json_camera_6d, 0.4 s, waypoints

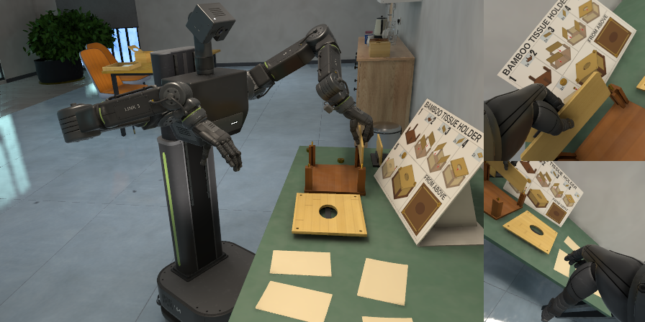R -54 6 1040, 7 93 37, 93 8 -37, 81, tips 13 -10 103, 18 89 104, 3 90 105, -11 90 102, -24 88 86. L 384 -63 1314, 12 91 39, -92 -5 39, 2, tips 12 -30 105, 18 -45 106, 3 -44 105, -11 -40 103, -23 -40 91. Base. Camera 592, -6 -93 -37
{"right": {"position": [-0.054, 0.006, 1.040], "rotation": [0.369, -0.367, 0.854, 0.927, 0.079, -0.366], "gripper": 0.081, "thumb": [0.013, -0.010, 0.103], "index": [0.018, 0.089, 0.104], "middle": [0.003, 0.090, 0.105], "ring": [-0.011, 0.090, 0.102], "little": [-0.024, 0.088, 0.086]}, "left": {"position": [0.384, -0.063, 1.314], "rotation": [-0.380, 0.408, -0.830, -0.918, -0.052, 0.394], "gripper": 0.002, "thumb": [0.012, -0.030, 0.105], "index": [0.018, -0.045, 0.106], "middle": [0.003, -0.044, 0.105], "ring": [-0.011, -0.040, 0.103], "little": [-0.023, -0.040, 0.091]}, "base": [0.000, 0.000, 0.000]}

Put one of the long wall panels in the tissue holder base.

{"right": {"position": [-0.054, 0.006, 1.040], "rotation": [0.374, -0.367, 0.852, 0.925, 0.082, -0.371], "gripper": 0.081, "thumb": [0.013, -0.010, 0.103], "index": [0.018, 0.089, 0.104], "middle": [0.003, 0.090, 0.105], "ring": [-0.011, 0.090, 0.102], "little": [-0.024, 0.088, 0.086]}, "left": {"position": [0.384, -0.054, 1.317], "rotation": [-0.382, 0.388, -0.839, -0.917, -0.049, 0.395], "gripper": 0.000, "thumb": [0.012, -0.043, 0.101], "index": [0.017, -0.035, 0.102], "middle": [0.003, -0.042, 0.104], "ring": [-0.010, -0.037, 0.101], "little": [-0.023, -0.040, 0.091]}, "base": [0.000, 0.000, -0.001]}
